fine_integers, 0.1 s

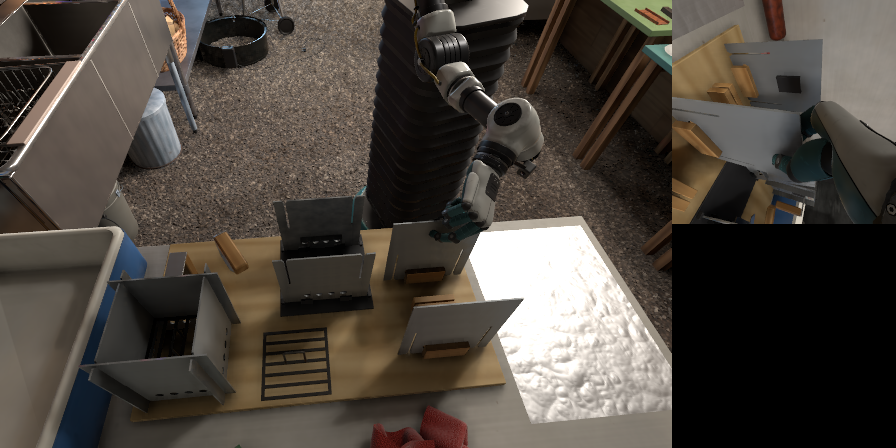R 607 -390 172, -19 -68 -71, 96 -27 0, 0, tips 15 40 124, 25 52 126, 6 53 125, -10 41 56, -22 41 51. Base. Camera 928 -712 710, -59 22 -78, 35 94 0
60722,-39045,17151,20225,15368,-8362,0,1520,4041,12419,2454,5246,12553,555,5252,12506,-952,4126,5648,-2169,4109,5121,0,0,0

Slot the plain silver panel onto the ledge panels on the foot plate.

60770,-38942,18140,20227,15364,-8367,0,1813,6175,11481,2104,4074,12059,534,4210,11962,-1052,4326,5548,-2142,4122,5077,1,3,2
